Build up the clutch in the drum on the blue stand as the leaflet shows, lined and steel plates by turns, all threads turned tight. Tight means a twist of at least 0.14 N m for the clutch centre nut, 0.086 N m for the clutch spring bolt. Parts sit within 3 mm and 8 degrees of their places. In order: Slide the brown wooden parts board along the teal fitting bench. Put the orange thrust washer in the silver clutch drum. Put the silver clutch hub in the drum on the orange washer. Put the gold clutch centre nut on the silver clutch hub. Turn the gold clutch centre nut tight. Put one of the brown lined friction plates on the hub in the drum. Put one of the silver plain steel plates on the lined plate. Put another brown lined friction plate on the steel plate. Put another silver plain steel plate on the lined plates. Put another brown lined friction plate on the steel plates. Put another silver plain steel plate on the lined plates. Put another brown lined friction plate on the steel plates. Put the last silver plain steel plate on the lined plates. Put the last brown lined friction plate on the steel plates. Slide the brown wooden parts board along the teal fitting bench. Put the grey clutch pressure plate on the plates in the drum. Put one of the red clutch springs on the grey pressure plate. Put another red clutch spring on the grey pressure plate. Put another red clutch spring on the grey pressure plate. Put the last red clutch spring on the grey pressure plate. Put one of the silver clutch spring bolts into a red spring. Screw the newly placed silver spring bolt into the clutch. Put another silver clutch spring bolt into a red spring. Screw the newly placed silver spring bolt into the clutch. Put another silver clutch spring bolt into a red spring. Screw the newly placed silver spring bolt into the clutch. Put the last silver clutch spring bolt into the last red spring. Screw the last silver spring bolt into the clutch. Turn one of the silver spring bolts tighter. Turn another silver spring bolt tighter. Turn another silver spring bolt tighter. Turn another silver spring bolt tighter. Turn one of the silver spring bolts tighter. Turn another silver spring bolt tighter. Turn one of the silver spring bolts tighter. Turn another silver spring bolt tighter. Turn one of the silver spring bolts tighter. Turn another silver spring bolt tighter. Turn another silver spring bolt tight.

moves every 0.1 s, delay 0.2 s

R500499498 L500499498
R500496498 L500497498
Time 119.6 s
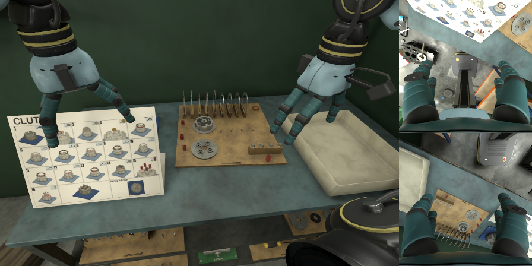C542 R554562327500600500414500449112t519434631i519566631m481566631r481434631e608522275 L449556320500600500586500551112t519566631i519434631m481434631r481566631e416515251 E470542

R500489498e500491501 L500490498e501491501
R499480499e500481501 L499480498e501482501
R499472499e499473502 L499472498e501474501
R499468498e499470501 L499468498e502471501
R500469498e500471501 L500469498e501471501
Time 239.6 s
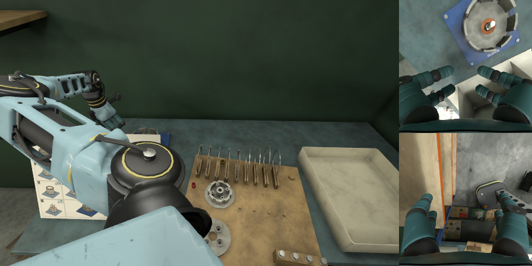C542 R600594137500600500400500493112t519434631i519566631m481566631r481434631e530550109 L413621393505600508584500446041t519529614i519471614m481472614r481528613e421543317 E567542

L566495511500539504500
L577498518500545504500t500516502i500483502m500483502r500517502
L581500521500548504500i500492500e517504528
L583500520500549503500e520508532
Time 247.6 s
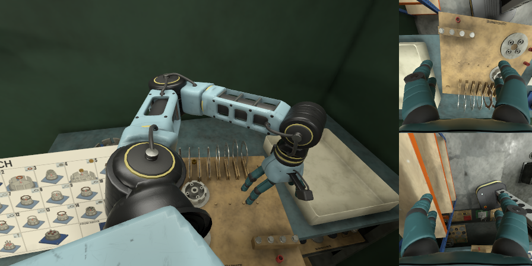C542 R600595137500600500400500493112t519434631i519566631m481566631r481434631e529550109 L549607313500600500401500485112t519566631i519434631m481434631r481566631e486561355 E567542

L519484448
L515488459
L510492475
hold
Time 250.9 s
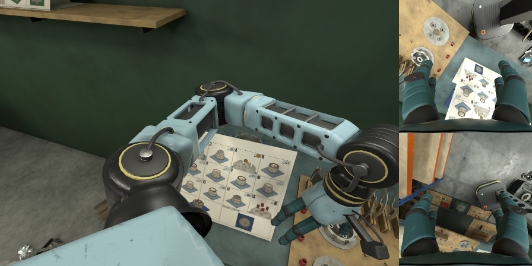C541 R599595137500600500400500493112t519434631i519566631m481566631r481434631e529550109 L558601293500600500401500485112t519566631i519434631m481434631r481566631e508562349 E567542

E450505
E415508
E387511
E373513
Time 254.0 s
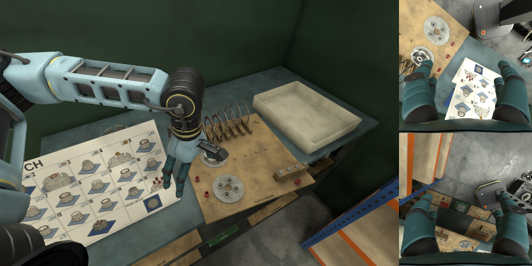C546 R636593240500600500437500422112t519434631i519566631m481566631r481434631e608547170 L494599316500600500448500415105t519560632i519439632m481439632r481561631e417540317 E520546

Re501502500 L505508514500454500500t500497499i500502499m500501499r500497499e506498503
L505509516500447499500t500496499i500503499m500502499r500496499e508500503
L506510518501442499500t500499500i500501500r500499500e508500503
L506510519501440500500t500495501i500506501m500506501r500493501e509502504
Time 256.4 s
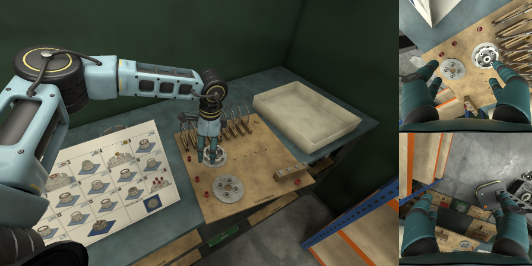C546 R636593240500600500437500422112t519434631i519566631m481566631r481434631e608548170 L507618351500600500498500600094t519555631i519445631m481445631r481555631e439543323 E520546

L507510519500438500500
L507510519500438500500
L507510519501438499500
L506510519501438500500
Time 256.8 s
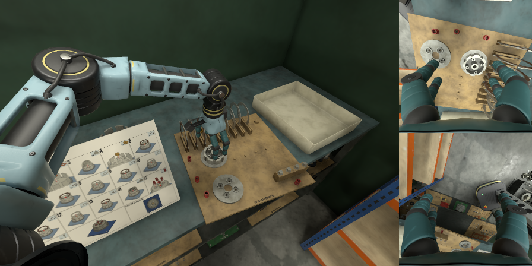C546 R636593240500600500437500422112t519434631i519566631m481566631r481434631e608548170 L510621357500600499437500577094t519555631i519445631m481445631r481555631e445545324 E520546

L506510518501439500500
L506511518501439500500
L506519517501443500500
L505527516501449499500
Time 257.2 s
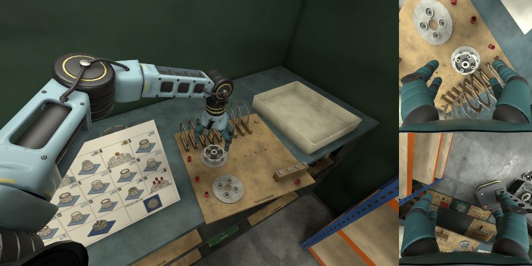C546 R636593240500600500437500422112t519434631i519566631m481566631r481434631e608548170 L512625363500600499402500522094t519555631i519445631m481445631r481555631e451548324 E520546

L504532511501463499500
L502532506501478499500
L500524502
hold
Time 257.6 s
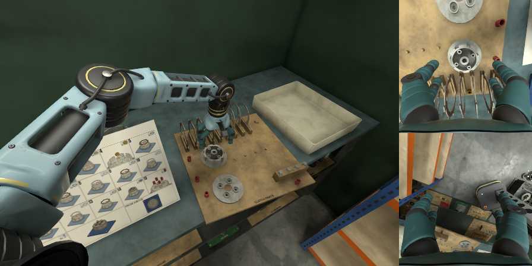C546 R636593240500600500437500422112t519434631i519566631m481566631r481434631e608548170 L514633367500600500404500471094t519555631i519445631m481445631r481555631e456554323 E520546

hold
hold
hold
hold
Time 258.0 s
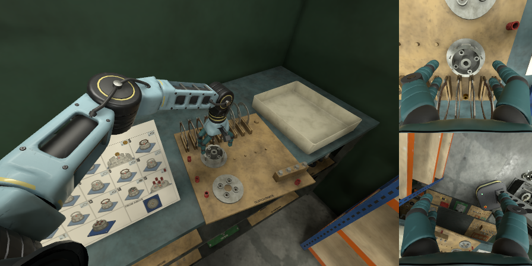C546 R636593240500600500437500422112t519434631i519566631m481566631r481434631e608548170 L514637368500600500406500466094t519555631i519445631m481445631r481555631e457556323 E520546

L498510499
L498519499
L498526499
L499526499500500500500
L499525499
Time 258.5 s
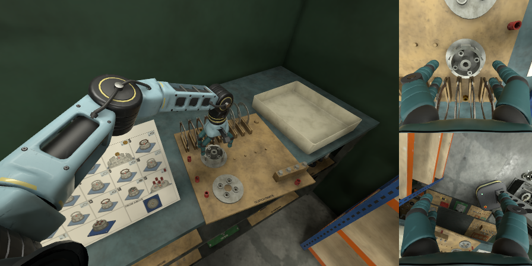C546 R636593240500600500437500422112t519434631i519566631m481566631r481434631e608548170 L514641368500600500406500466094t519555631i519445631m481445631r481555631e458558323 E520546

L499522499
L499515499
hold
hold
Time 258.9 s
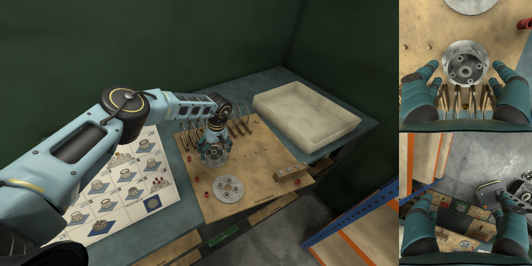C546 R636593240500600500437500422112t519434631i519566631m481566631r481434631e608548170 L514648368500600500406500466094t519555631i519445631m481445631r481555631e461563322 E520546

hold
hold
Lt500488500i500511500m500511500r500488500
hold
Lt500488500i500511500m500511500r500488500
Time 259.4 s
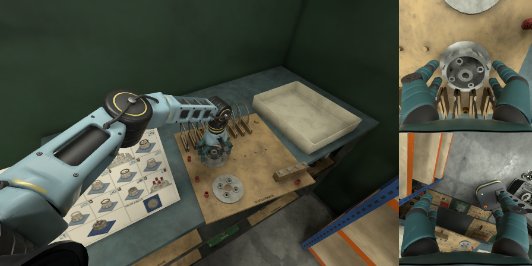C546 R636593240500600500437500422112t519434631i519566631m481566631r481434631e608548170 L514650368500600500406500466094t519555631i519445631m481445631r481555631e461564322 E520546

Lt500489500i500511500m500511500r500488500
Lt500499500i500509500m500509500r500495500
Lt500499500i500501500m500501500r500499500
Lt500487499i500520498m500520498r500480498
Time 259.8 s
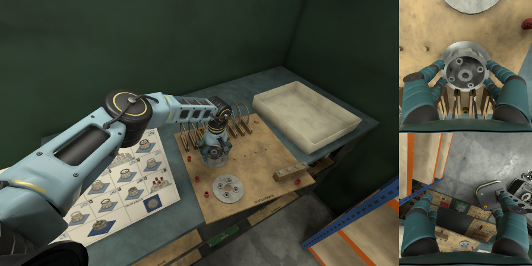C546 R636593240500600499437500422112t519434631i519566631m481566631r481434631e608548170 L514650368500600500406500466070t519543631i519457631m481457631r481543631e461563322 E520546

Lt500473495i500538491m500538491r500461491
Lt500464491i500550483m500550483r500448482
Lt500466491i500550483r500450482
hold
Lt501469493i500548484m500548484r500453484
Lt501470493i500547485m500547485r500455485
Lt501471494i500545486m500545486r500456486
Li500545487r500457486
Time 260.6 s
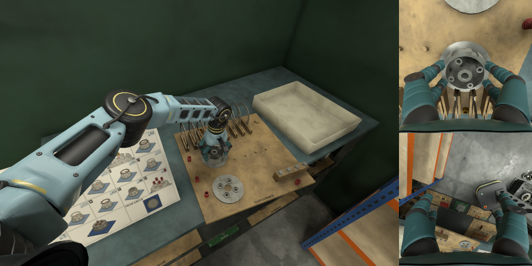C546 R636593240500600499437499422112t519434631i519566631m481566631r481434631e608548170 L514650368500600500406500466065t518540630i519458631m481458631r481540631e461563321 E520546

Lt501472494i500544487m500544487
Lr500457487
hold
hold
L498498499
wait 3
L499487499
L499475499
L499457499
L498443499e487464505
L495434500500501500500
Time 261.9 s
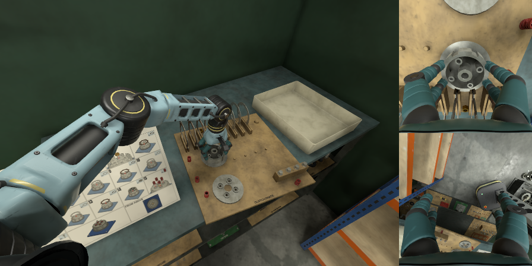C546 R636593240500600499437499422112t519434631i519566631m481566631r481434631e608548169 L514646368500600500406500466065t518540630i519458631m481458631r481540631e459560322 E520546

L490431502499503500500
L479433507499506500500
L467439514499510500500
L451451525500514500500
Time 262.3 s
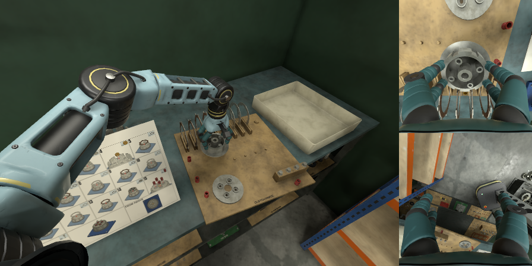C546 R636594240500600499437499422112t519434631i519566631m481566631r481434631e608548170 L513627368500600500405500467065t518540630i519458631m481458631r481540631e453548324 E520546

L439465535500518500500
L429479542500521500500
L424489545500523500500
L421495542500524501500
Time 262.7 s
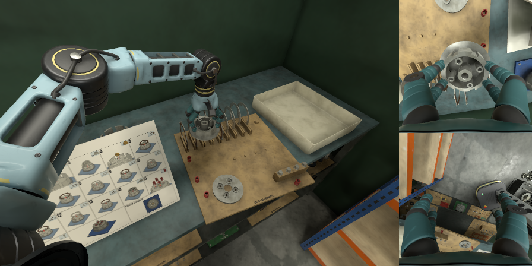C546 R636593240500600500437499422112t519434631i519566631m481566631r481434631e608548170 L499613376501600500402501482065t518540630i519458631m481458631r481540631e443543323 E520546

L420498536500524501500
L419498526500524501500
L417499516501524500500
L415499503501524500500
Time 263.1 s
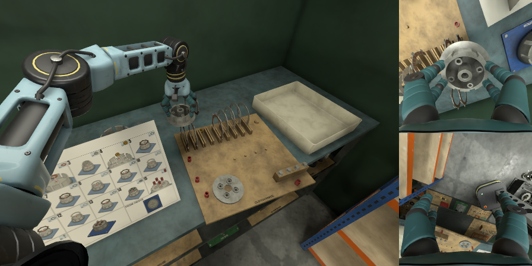C546 R636593240500600499437499422112t519434631i519566631m481566631r481434631e608548169 L472611390501600500401501511065t518540630i519458631m481458631r481540631e435546323 E520546

L414499493501524500500i499544487m499544487r499458487
L413499483500524501500
L413500477500524501500
L414503474500524501500e445500469
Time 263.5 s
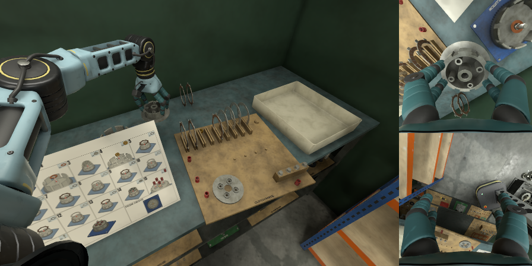C546 R636593240500600500437499422112t519434631i519566631m481566631r481434631e608548169 L450611390501600500406501533065t518540630i519458631m481458631r481540631e419546318 E520546

L417509475500523500500
L432524481500519500500i499544487m499544487r499458486
L449539487500514500500i499544487m499544487r499458486
L469543493500509501500i499544487m499544487r499458486
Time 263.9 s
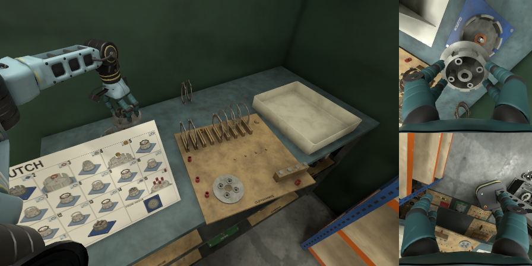C546 R636593240500600500437500422112t519434631i519566631m481566631r481434631e608548170 L424613384501600500417500556065t518540630i519458631m481458631r481540631e403547309 E520546

L484538496i499544487m499544487r499458487
L494524498i499544487m499544487r499458487
L498512498i499544487m499544487r499458487
Li499544487m499544487r499458487
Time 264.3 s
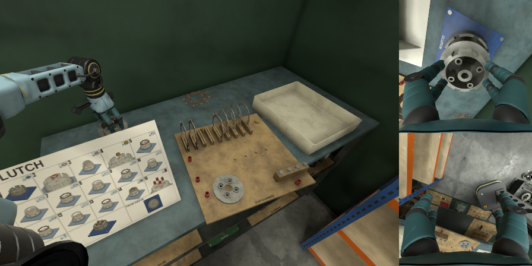C546 R636593240500600499437499422112t519434631i519566631m481566631r481434631e609548170 L413626382501600500423500564065t518540630i519458631m481458631r481540631e402551308 E520546

Li499544487m499544487r499458487
Li498544487m498544487r499458487
Li498544488m498544488r498458487
Li498544488m498544488r498458487
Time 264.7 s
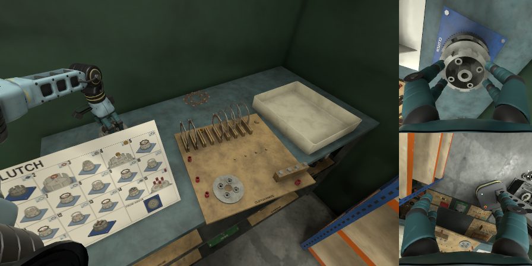C546 R636593240500600499437500422112t519434631i519566631m481566631r481434631e609548170 L413628381500600500423500564065t518540630i519458631m481458631r481540631e402552308 E520546

Li498544488m498544488r498458487
L501498499i498544487m498544487r498458487
Li498544487m498544487r498458486
Li498544487m498544487r498458486
L501498499i498544487m498544487r498458486
Li498544487m498544487r498458487
Li498544487m498544487r498458487
Li498544488m498544488r498458487
Lt501472495i498544488m498544488r498458487
L500499499i498544488m498544488r498458487
L500500500500499499500i498544487m498544487r498458486
L500502500i498544487m498544487r498458486
L500503500t501472494i498544487m498544487r498457486
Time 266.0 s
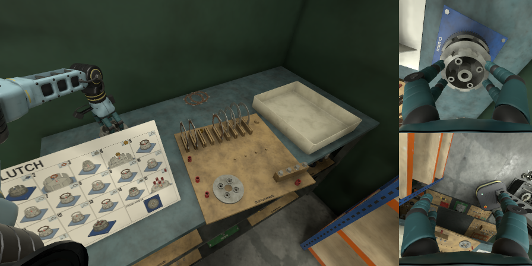C546 R636593240500600499437500422112t519434631i519566631m481566631r481434631e608548170 L414628382500600500423500564065t518540631i519458631m481458631r481540631e402552308 E520546

L499505499i498544487m498544487r498457486
L499506498i498544487m498544487r498457486
L500506498i498544487m498544487r498457486
L500506499i498544487m498544487r498458486
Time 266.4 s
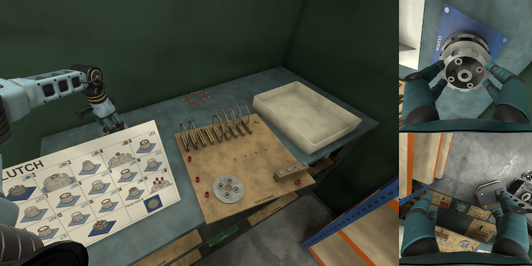C546 R636593240500600499437500422112t519434631i519566631m481566631r481434631e608548170 L413629382501600500423501563065t518540630i519458631m481458631r481540631e403553309 E520546

L500506499i498544487m498544487r498458486
L500506499i498544487m498544487r498458486
L500506499i498544487m498544487r498458486
L500506499i498544487m498544487r498458486
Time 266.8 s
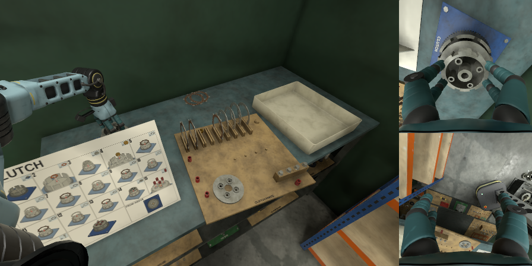C546 R636593240500600499437500422112t519434631i519566631m481566631r481434631e608548170 L413632382501600500423501563065t518540630i519458631m481458631r481540631e404554309 E520546

L500505499i498544487m498544487r498458487
L500505499i498544487m498544487r498458487
L500506498i498544487m498544487r498458486
L500506498i498544487m498544487r498458486
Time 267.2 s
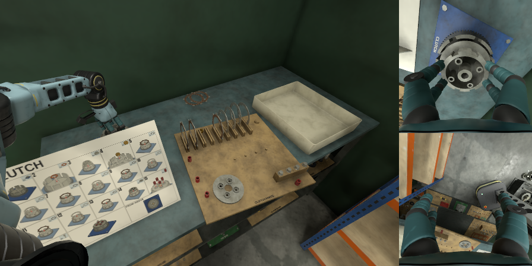C546 R636593240500600499437500422112t519434631i519566631m481566631r481434631e608548170 L413634382501600500423501563065t518540630i519458631m481458631r481540631e404554310 E520546

L500506498i498544487m498544487r498458486
L500506499i498544487m498544487r498458487
L500506499i498544487m498544487r498458487
L500506499i498544487m498544487r498458487
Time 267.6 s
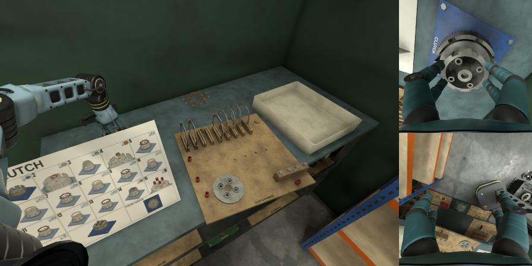C546 R636593240500600499437500422112t519434631i519566631m481566631r481434631e608548170 L414637382501600500423501563065t518540630i519458631m481458631r481540631e405555310 E520546

L500506499i498544487m498544487r498458486
L500506499i498544487m498544487r498458486
L500506499i498544487m497544487r498458487
L500506499i497544487m497544487r498458487
